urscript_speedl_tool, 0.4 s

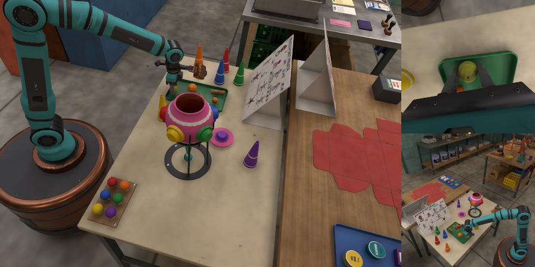R -88 901 1033, 0 100 0, 19 0 98, 41. Base. Camera 928, 4 77 64, 100 -6 0

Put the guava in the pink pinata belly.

speedl(in_tool([-0.002, -0.003, -0.059, 0.00, 0.00, 0.00]), a=5)
rq_move(162)
set_base([0.000, 0.000, 0.000])
